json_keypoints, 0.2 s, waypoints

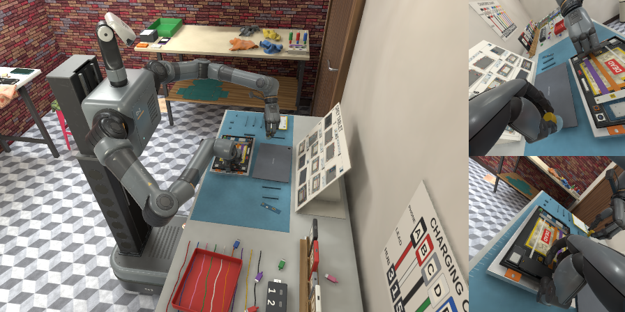R 439 53 26, 0 1 -100, 18 98 1, 12, tips 18 26 108, 26 66 109, 6 44 75, -13 40 67. L 591 259 80, -3 -3 -100, -32 95 -2, 14, tips 17 -29 124, 25 -60 126, 6 -59 125, -14 -43 56. Base. Camera 603 -930 950, -11 75 -65, 99 14 -1
{"right": {"points": [438.8, 51.1, 146.1, 436.0, 36.6, 25.9, 441.9, 68.5, 26.3], "thumb": [17.6, 26.0, 107.6], "index": [25.7, 65.9, 108.6], "middle": [5.6, 43.9, 75.0], "ring": [-13.1, 40.1, 66.6]}, "left": {"points": [594.4, 262.7, 200.3, 585.5, 275.2, 80.1, 596.1, 243.2, 80.7], "thumb": [16.9, -29.1, 123.6], "index": [24.6, -59.9, 125.5], "middle": [5.6, -58.7, 124.6], "ring": [-13.6, -42.9, 55.9]}, "base": [0.0, 0.0, 0.000]}

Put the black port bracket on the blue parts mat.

{"right": {"points": [439.0, 51.1, 145.3, 436.8, 40.1, 25.2, 441.4, 65.2, 25.5], "thumb": [17.6, 31.0, 107.6], "index": [25.7, 61.9, 108.5], "middle": [5.6, 43.9, 75.2], "ring": [-13.0, 40.1, 66.8]}, "left": {"points": [595.0, 262.4, 200.7, 588.0, 268.8, 80.6, 594.6, 249.0, 81.0], "thumb": [21.7, -63.2, 109.6], "index": [22.7, -37.1, 115.6], "middle": [5.6, -43.6, 117.3], "ring": [-13.6, -42.9, 55.8]}}
